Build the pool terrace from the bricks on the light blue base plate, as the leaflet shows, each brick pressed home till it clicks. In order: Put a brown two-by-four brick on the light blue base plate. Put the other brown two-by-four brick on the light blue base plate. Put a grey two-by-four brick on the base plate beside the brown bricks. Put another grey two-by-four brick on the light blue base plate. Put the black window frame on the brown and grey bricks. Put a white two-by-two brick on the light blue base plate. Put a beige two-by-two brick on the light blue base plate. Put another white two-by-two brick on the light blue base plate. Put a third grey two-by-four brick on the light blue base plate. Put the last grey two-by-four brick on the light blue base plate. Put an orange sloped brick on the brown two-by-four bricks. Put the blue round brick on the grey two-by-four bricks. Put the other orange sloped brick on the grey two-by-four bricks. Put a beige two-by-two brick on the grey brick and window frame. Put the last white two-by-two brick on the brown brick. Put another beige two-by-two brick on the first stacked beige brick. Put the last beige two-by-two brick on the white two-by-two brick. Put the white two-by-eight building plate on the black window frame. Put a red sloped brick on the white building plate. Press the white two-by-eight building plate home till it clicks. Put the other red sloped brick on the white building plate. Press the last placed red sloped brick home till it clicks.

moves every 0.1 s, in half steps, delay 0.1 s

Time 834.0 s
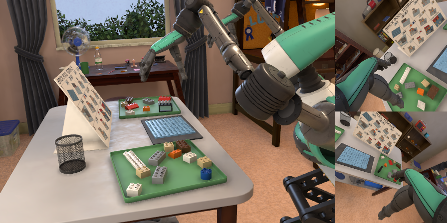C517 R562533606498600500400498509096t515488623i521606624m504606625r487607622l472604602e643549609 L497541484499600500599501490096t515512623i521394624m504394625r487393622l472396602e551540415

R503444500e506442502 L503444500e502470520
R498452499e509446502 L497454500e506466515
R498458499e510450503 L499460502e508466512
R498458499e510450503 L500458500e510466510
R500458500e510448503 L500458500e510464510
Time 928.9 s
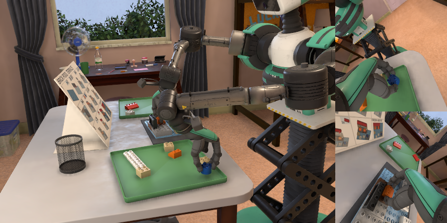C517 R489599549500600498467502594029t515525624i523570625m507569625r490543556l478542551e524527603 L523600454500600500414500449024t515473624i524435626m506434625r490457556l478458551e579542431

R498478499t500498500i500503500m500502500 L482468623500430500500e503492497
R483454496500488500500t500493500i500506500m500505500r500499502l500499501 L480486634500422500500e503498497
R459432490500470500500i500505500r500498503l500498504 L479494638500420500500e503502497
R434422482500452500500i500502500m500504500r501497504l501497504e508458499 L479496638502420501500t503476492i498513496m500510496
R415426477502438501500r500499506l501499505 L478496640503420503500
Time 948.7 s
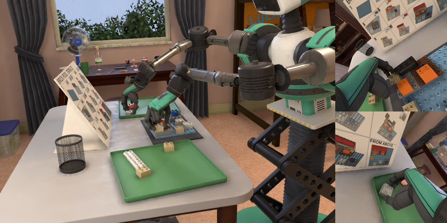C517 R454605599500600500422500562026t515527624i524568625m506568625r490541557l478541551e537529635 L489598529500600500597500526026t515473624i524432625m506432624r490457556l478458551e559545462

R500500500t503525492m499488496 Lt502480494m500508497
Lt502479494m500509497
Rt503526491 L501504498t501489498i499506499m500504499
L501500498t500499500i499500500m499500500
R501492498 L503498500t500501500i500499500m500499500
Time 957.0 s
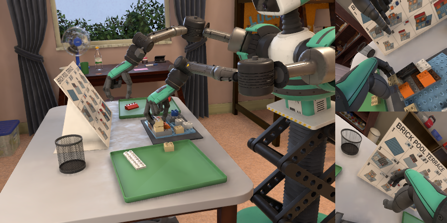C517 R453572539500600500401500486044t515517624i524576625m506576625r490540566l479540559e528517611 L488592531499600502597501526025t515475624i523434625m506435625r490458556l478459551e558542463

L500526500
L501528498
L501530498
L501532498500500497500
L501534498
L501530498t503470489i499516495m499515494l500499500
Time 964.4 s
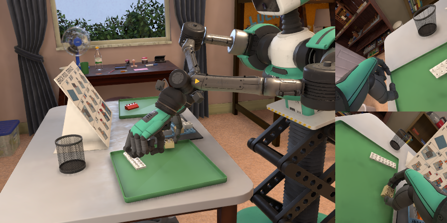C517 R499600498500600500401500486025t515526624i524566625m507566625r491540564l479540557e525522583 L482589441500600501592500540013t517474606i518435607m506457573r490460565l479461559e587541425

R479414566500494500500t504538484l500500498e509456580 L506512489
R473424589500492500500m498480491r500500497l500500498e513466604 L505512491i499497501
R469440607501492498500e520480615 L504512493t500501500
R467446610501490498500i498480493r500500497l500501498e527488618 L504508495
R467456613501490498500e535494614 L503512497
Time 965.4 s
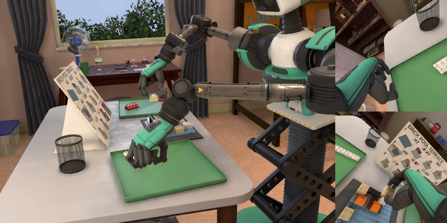C517 R483572546500600499404500473025t515525624i523566625m504565625r490541557l478542551e538515631 L484594438500600500592500540014t517474606i517432608m506457574r490460566l479461559e589543424

R488568537e509524523
R496590515 L500502500
R500582503
R503556500500500500500
R501526498
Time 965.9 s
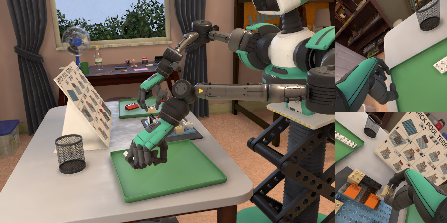C517 R481589553500600500404500471025t515525624i523566625m504565625r490542556l478542551e540522637 L484594438500600501592500540014t517474606i517432608m506457574r490460566l479461559e589543424

hold
hold
hold
Rt503539483m501481492r500501500
L500500503
R501500496498494499500 L496502517
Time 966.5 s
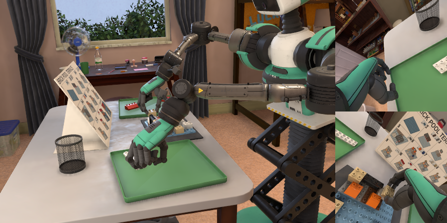C517 R481591552500600500404500471025t515526624i523566625m505566625r490543556l478542551e540523636 L484594438500600501592500540014t517474606i517432608m506457574r490460566l479461559e589543424

R499500492496490499500 L490506538
R499500492496490499500 L479512573
R499500494 L469518601e446504541
R501502496 L465520621e436504553
R501506498500498500500 L462520624e434506562
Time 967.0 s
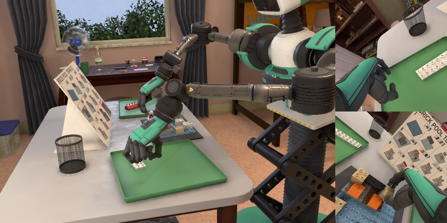C517 R481591551501600498406500466025t514526624i523566625m506566625r490543556l478542551e540524637 L479597454500600501592500540014t517474606i517432608m506457574r490460566l479461559e583544429

R500506500 L465522624e437512570
R499508502 L467524615e443512572
R500510500 L477526582
R503518500 L487530544
R503524500 L494522513
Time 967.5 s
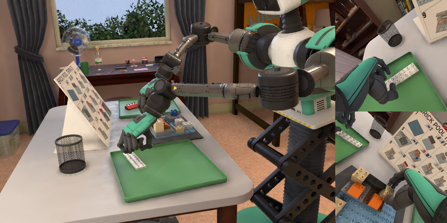C517 R481592551500600498406499465025t515525624i523566625m506566625r490543556l478542551e539524636 L472602480500600501592500540014t517474606i517432608m506457574r490460566l479461559e568546445

R503526500
R503526503
R503530503
L497502500
R503528503t503530489i499485495m499485494
R503516503t501511498i500495499m500495499
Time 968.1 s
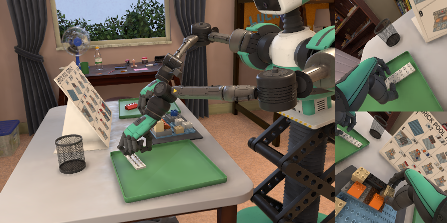C517 R481593550499600497406498465025t515526624i523566625m506565625r490543556l478542551e539525636 L471605481500600501592500540014t517474606i517432608m506457574r490460566l479461559e567548447

R502504501t500499500i500501500m500501500
R502502501
Rt500501500m500499500
Rt501508499i500498500m500498500r500497510l501497508
Rt501518496i500493498m500493498r500498508l501498507
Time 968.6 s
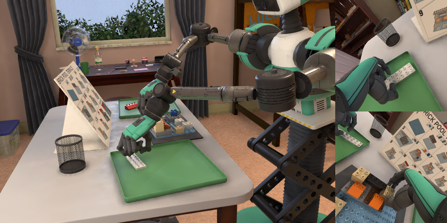C517 R481593550500600498406500465029t515523624i523567625m506567625r490543556l478542551e539525636 L471605481500600501592500540014t517474606i517432608m506457574r490460566l479461559e567548446

Rt502528491i499487496m500487495r500499504l500499503
Rt503532489i498484495m499485494r500500497l500500498 L497502500
Rt503529490i498486496m499486494r500500497l501500498 L490506502497500500500
Rt502528491i498487496m499487495r500500497l501501498 L489514504
Rt502526492r500500497l501501498 L492522504
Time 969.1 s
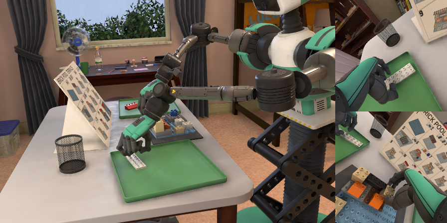C517 R481593550500600498406499465026t515526624i523567625m506566625r490541561l479539555e539525636 L470605481500600500592500540014t517474606i517432608m506457574r490460566l479461559e567548447

Rt502524493i499489497m500489496 L497524500
Rt502521494i499490497m500490496r500501497l500500498 L500516500
Rt502520495i499491498m500491497 L501508498
Rt501518495r499501498l500501498
Ri499492498m500492497r499501499l500501499
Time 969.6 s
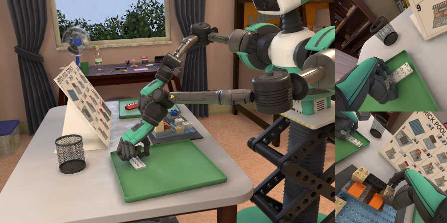C517 R481593550500600498406500465026t515525624i523567625m506566625r491541557l479540552e539525636 L469610482500600499592500540014t517474606i517432608m506457574r490460566l479461559e566550449

Rt501517496 Lt501495500i501505500
Rr500501499l500501499
Li500500499
Lt499500499i500502498
Lt500498498i501504498m500500499r500500498l500500499
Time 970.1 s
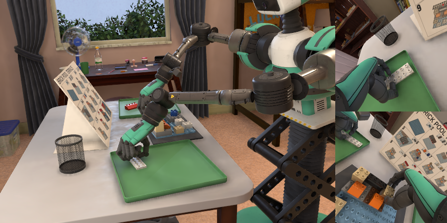C517 R481593550500600498406500465027t515525624i523567625m506567625r490543556l478542551e539525636 L469610482500600499592501540010t518471607i518434608m506457574r490460566l479461559e566550449

Li501506499m500500497r500500497l500500497
Li500504499
Lt500497500i500503500m500500497r500500497
Lm500500497r500500497l501499498
Lm500500497l501499498
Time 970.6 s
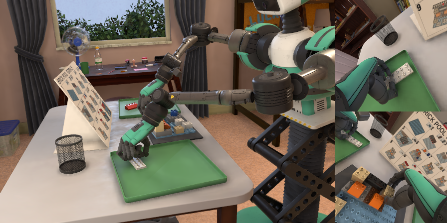C517 R481593550500600498406500465027t515525624i523567625m506567625r490543556l478542551e539525636 L469610482500600499592501540008t517470606i518438607m506457570r490460562l479461556e566550449

Lm500500497r500500497l500499498
Rt501513497i500494499m500494498 Lr500499498l500500498
R502502501t500504499i500498499m500498499 Lm500499498l500499498
R502500501t500499500i500501500m500501500 L500498500i500503499r499499499
Rm500501500 L500482500m500499498r499499499
R500496500t500498500i500501500m500501500 L501462506
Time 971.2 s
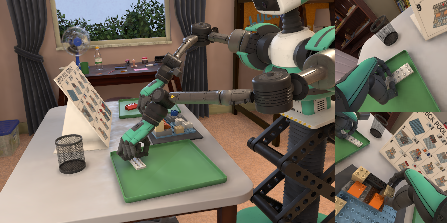C517 R481593551501600498406500465029t515524624i524569625m507568625r490543556l478542551e539525636 L469609482500600499592500540008t517469606i518437608m506456566r490459559l479459553e566550449

R499482504t500498500i500502500m500502500e503490503 L506434528r500499499
R494470516500498500500t500497500i500503500m500502500e512488510 L515420557500504500500e489462507
R483468549500494500500t500493500i500508500m500508500r500500503l500499503e529498531 L523426592500506500500e483464520
R469480585500488500500t500488500i500513500m500513500r500499504e542512550 L530446615500508500500e479474535
R457498612500484500500t500484500i500516500m500517500r500498507l501498506e550524556 L534468632501510498500i501504498e475488549
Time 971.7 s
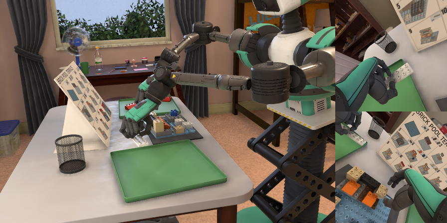C517 R479588557500600498407500463040t515519625i524574625m507574625r490542557l478541552e542523639 L473594494499600499593501538008t517469606i518437608m506456565r490458558l478459553e564543450

R452508621500482500500t500485500i500515500m500516500r500499504l500499503 L536472633501510498500i500503498e474488557
R452512624500482500500r500500504l501498503 L536476633500510500500e474488564
R454516625500482500500r500500502l500499503 L535480630500510500500e474490569
R452514624502482501500r500500502 L534484626500510500500
R452514624502480501500r500500502 L531490613501508498500t500497498i501504499
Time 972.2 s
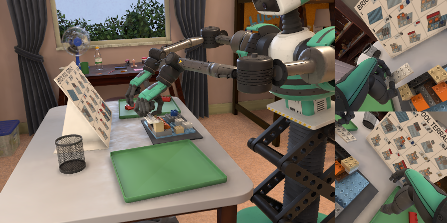C517 R466591587501600498414500449075t515502625i524592625m507592625r490541564l479539558e553530651 L481588528500600500595500530008t517469606i518437607m506456565r490458558l478459553e558540464

R452512624502480501500l500500501 L522508577t500498498i500503499
R452514624502482501500 L511524540500502500500
R452514618502482501500r500499501 L504522511500502500500i501504498
R457516609502482501500e468500476
R469520578502488501500
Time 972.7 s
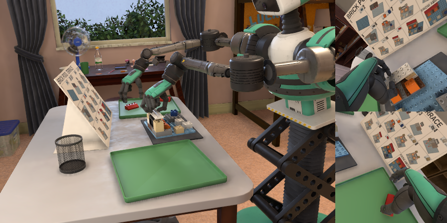C517 R454594618501600499423500437075t515502625i524592625m507592625r490540566l478539559e553534651 L485590542500600500596500526008t517469606i518437608m506456565r490458558l478459553e556542475

R483522546503494503500
R496520517 L500500500
hold
hold
R500498500500500500500
hold
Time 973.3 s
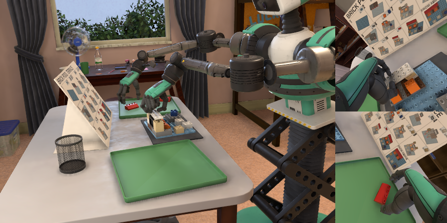C517 R450599626500600500425500433075t515502625i524592625m507592625r490540566l478539559e549534648 L485590542500600500597500526008t518469606i518437608m506456565r490458558l478459553e556542475

hold
R500508500 L501502498497498503500
R500516500500498500500 L501504498498496506500
R500528500 L501504498498496506500
R500532500t500502500i500498500m500497500 L500504500
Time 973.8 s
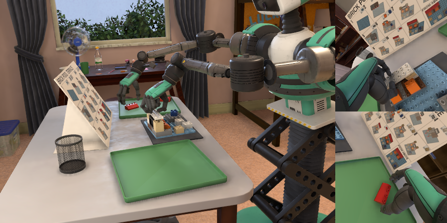C517 R450599626500600500425500433075t515502625i524592625m507592625r490540566l478539559e548535647 L485591541499600499596501527008t518469606i518437608m506456565r490458558l478459553e556542475

R500526500t500508500i500492500m500492500 L500504500497498503500
R500514500t500511500i500489500m500489500 L502506501499500502500
R501506498i500496500m500496499r500500499 L501508498
Rt500498500m500499500r500500501 L500508497
Rt501513499i499493500m499493499r500500499l501500499 L500508497
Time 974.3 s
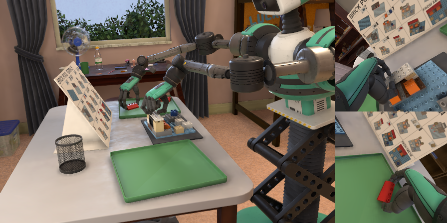C517 R450605626500600500426500433061t515508625i524584625m507584625r490540566l478539559e547537646 L485592541496600498596504528008t518469606i518437608m506456565r490458558l478459553e556543475

Rt502529496i499484499m499485498r500500497l501501498 L500510500t500498499
Rt503542490i498478497m499479495l501501497 L500512500t500497499i501505498m500500499r500499499l500500499
Rr500500497 L500510500i501504498
Rt503541489i499478496m500479494r500500497l500500498 L500504500t500499500i500502500r500500499
Rt503538490i499479496m500480495r500500497l500500498 L500496500t500501500i500500501m500500501r500501501l500500501
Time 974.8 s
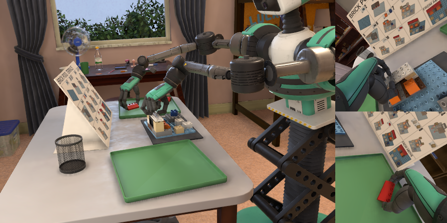C517 R451605626500600500426500433057t515511625i523583626m506583625r490540563l479540556e547537646 L485593541496600498596505528008t518469606i518437607m506456564r490457557l478459552e556543475

Rt502534492i499482497m500482496r500500497l500500498 L500486500t500502500i500499500m500500501
Rt501528495i499486498m499486497r500500497l500501498 L500480500t500499500i499500500m500501510r500502509l501502508
Rt501521497i499489499m499489498l500501498 L500482500t500496500i500503499m500501508r500501506l501502506
Rt501516499i499492500m500492499r500501498l500501498 L500492500501498498500t500494499i500504499m500500503r500500502l501501501e499490502
Rt500512500i499494500m500494500l500501498 Lt500497500i501504500m500500503r500500502l500500502
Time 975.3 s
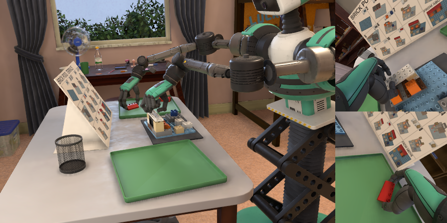C517 R450605626500600500426500433058t515510624i524583625m506583625r490540559l479541553e547537646 L485590541496600498596504528007t518469606i518437607m506457571r490460564l479461558e556542475

Rt500510500i500495500m500495500r499501499 L500500500501498498500t500498501i500504501m500500503
Rt501515499i500493499m500493499r499501499 L500500500501498498500i500504501
Rt501523497i499489499m500489498r499502499 Lt500498500i500504500
Rt502535493i498483498m499484496 L500502500503498497500t500498500i501505500
Rt503536493i498482498m499483496 Lt500497500i501505500
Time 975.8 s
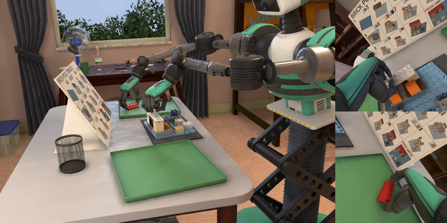C517 R450605626500600500426500433059t515509624i524583625m507583625r490542557l478542551e547537647 L485590541498600499595503530000t518464607i518443608m506457574r490460566l479461560e555541476

Rt503535493 Li501505500
Rt502533494i499483498 L500500500500500497500t500497500
Rt502530495i499485498m500485497r500501499 L500504500t500496500
Rt502527495i499486498m500487497 L500510500t500496500
Rt502525497i499487499m500488498 L502518501t500499499i500502499
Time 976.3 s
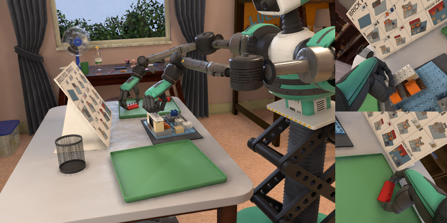C517 R450605626500600500426500433058t515510625i523582625m506582625r490543556l478542551e547537646 L485591541500600500595500531000t518461607i520448608m506457574r490460566l479461560e555541476

Rt502523497i499488499m500489498 L502524501t500498498i500504498m500500498r500500498l500500498
Rt501522497i499489499 L504530501i500503499m500500497r500500497
Rt501521497 L507538501t501495497i501505498m500500497l501500497
L507542501t501492496i501507497m500500497r500500497
Rt501524497 L506540502m500500497r500500497l501499498
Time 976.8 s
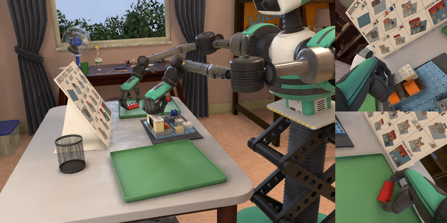C517 R451605626500600500426500433058t515509624i523583625m507583625r490543556l478542551e547537646 L485592541499600500595501531000t517460605i519449606m506457572r490460564l478461558e556543476

Rt501526497i499487499m499488498 L506540502t501493498m500500497l500500498
R496502502 L504538501m500500497r500500497l500500498
Rt502526496m500487497 L503522500i501508499m500500497l500500498
Rt502527496 L502508501m500500497r500499497l500499498
Rt502529495i499486498m500486497 L502504501498500496500m500500497l500499498
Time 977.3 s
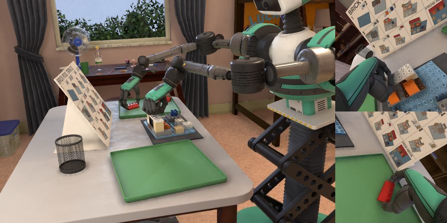C517 R451605626500600500426500433058t515509624i523582625m506583625r490543556l478542551e547537646 L485593541498600500595502531000t518459604i520448605m506457567r490460559l479460554e556544476

Lm500500497l500499498
Li501507497m500499498r499499498l500499498
Rt502528496
Rt502526496i499487499m499487498 Lt501493496m500499499r499499499l500499499
Lm500499499r500498499
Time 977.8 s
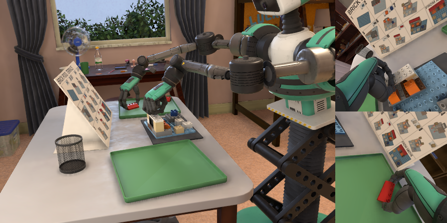C517 R450605626500600500426500433058t515510624i523582625m507582625r490543556l478542551e547537647 L485593541499600500595501531000t518460606i520450607m506456563r490458556l478459551e556543476

L500500500500500500500
Lr500499500
hold
Lt501494496i500505496
hold
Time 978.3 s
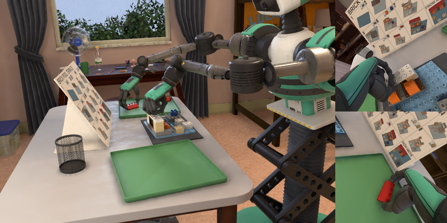C517 R450605626500600500426500433058t515509624i523582625m506582625r490543556l478542551e547537647 L485593541499600500595501531000t518460606i521450607m506455563r490457556l478458551e556543476

R501496498t501524497i500488499m500488498 L500500500t500495496i500504497
R504484493500498500500t501523497m500489498 L500496500t500498498i500501499m500501504r500502502l500501501
R509470476500490500500 L500492500t500503500i499495501m500502507r500501504l501502505
R522464445500476500500 L501484498t500506501i499491502m500501506r500502509
R533464413500464500500t501522497 L503478490500502500500i499492502m500501508
R541466394500458500500 L508470468500504500500t500503501i499495501m500500506r500501505l500500502
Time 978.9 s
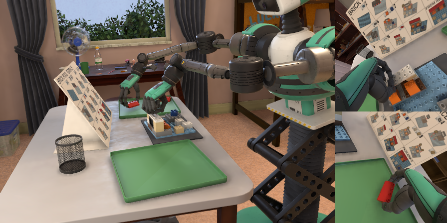C517 R452601621500600500431500427058t515509624i524582625m506583626r490543556l478542551e548535648 L485591541499600500595501531000t517462605i520446607m506457568r490459560l478460555e556543476

R541468387498454499500e489486491 L514468445500508500500t500504500i498495500r500500502l500500502
R544468383498452499500t501524497i499488499 L523468425500512500500t500509501i498491499
R542468382498452499500 L524472414501514498500t499513501i498487499r500500501l500500502
R544468383500452500500 L525472409501514498500t497516501i498484500e536488406
R543468385500452500500 L525474409500514497500t498512502i498486503e542486411
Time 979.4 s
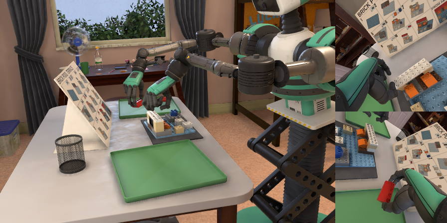C517 R463593594500600500464500407058t515509624i524582625m506583626r490543556l478542551e547533646 L489584527499600500597501524013t517473607i518433608m506457574r490459566l478460558e559541460

R543468385498452499500 L527472411498516499500t499509502e547488414
R543468385498454499500 L527472411498516499500i499497502l501501501e553492419
R543470385500454500500 L525474409501514498500e557494425
R541468387500454500500 L525472409501514498500e560494430
R541480397498456499500 L525474409500514497500e562496434
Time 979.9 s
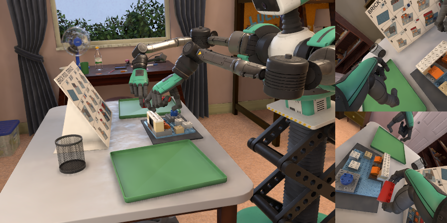C517 R474585565500600500505500400058t515509624i524582625m506583626r490543556l478542551e538529636 L495577505499600500599501511033t515487609i515420611m506457574r490460566l479461559e572538439

R533490413498464499500 L525472409498514499500e564494441
R522508445500478500500 L524474411500514500500e567494447
R510518475500490500500 L525476417500514500500
R504518495 L523484428501512498500
L516494446500508497500
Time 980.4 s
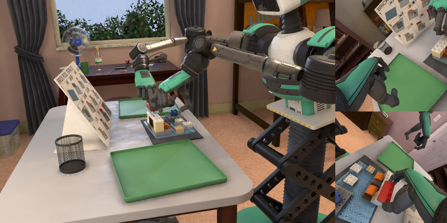C517 R482584547500600501531501405058t515509624i524582625m506583626r490543556l478542551e531528625 L501571482499600500600501498033t515487609i515420611m506457574r490460566l479461559e588537424

L510508466
L504514485500502500500
L503510497500502500500
R500498500
hold
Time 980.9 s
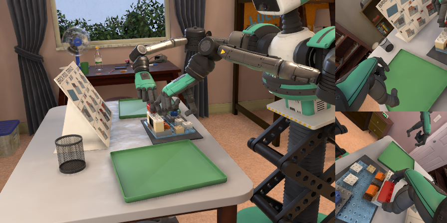C517 R481585547500600500531500405058t515509624i524582625m506583626r490543556l478542551e531529625 L504572474500600500600500494033t515487609i515420611m506457574r490460566l479461559e595538420

L500500500
Rt502525497i498487499m500488498
R500502500
R500506500499498502500
R500508500t502526496m500487497
R500506500t502527496i499486498
R500506500
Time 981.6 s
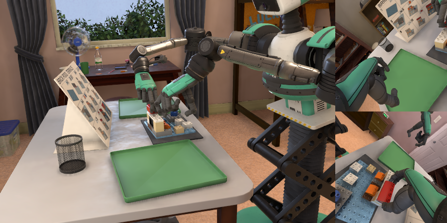C517 R481586547499600500531500405058t515509624i523582626m507582625r490543556l478542551e531529625 L504572474500600500600500494033t515487609i515420611m506457574r490460566l479461559e595538421

R498506499
R500512500
R503518500t502528495
R506526502t503541490i499480497m499481495
R507536504t504544489i498479497m499480495e500506503
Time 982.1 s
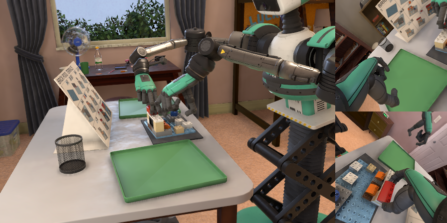C517 R481587546499600499531499405058t515509624i523582625m507582625r490543556l478542551e531530625 L504571474500600500600500494033t515487609i515420611m506457574r490460566l479461559e595538421

R507540504t505545488
R507540504t504544489m499480495
R505542504i499479497
Rt505540491i499481497m500481495
R500528503t502519498i500491499m500492498
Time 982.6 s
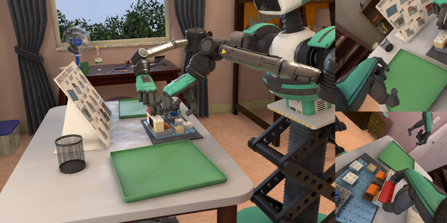C517 R482588546498600498531498405057t513509624i523581625m506581625r490543556l478542551e531530626 L504571475500600500600500494033t515487609i515420611m506457574r490460566l479461559e595538421

R499508502t501500500i500501500m501500500
R496502502t500499500m500501500
hold
Rt501503501i501500501m500501501r500499502l500499502
Rt502511500i501496500m500497500r500497509l501498508
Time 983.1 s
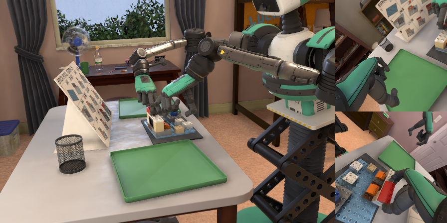C517 R481588546500600499531500405062t514506624i523583625m506583625r490543556l478542551e531530625 L504572474500600500600500494033t515487609i515420611m506457574r490460566l479461559e595538420

Rt502519499i500491500m500492499r500498507l501498506
R500502500t501514499i499493500m500494499r500500502l500500501
R500500500t500502500i499499500m500499500r500500498l500500497
R500498500t499497500i499501500m500501500r500500497
Rt500496500i500502500m500502500r500500498l500500497
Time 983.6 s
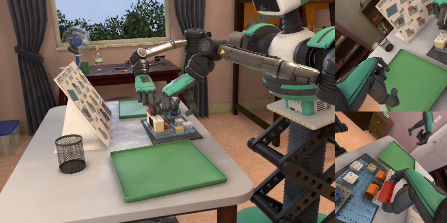C517 R481588547499600499531499405060t514508624i523583625m506584625r490541561l478540555e531530625 L504571474500600500600500494033t515487609i515420611m506457574r490460566l479461559e595538421

R500492500t500496500i500503500m500503500r500500498l500501498
R500474500t500496500i500503500m500503500r500500498
R500454500i500505500m500505500r500501500l500500501
R502444501t500499500r500500503e503476500
R502450501t501500500r500499504l501498503e504478501
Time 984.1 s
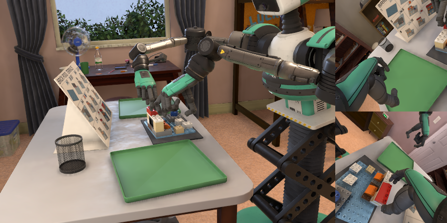C517 R481582547499600499531500405071t514503624i523588625m506588625r490541559l478540553e531528625 L504572474500600500600500494033t515487609i515420611m506457574r490460566l479461559e595538421

R501470498r500499505l501498503e501488498
Rr500499504l501498503e500494497
R500500500r500500502l501500502
Rr500500502
Rl500500501
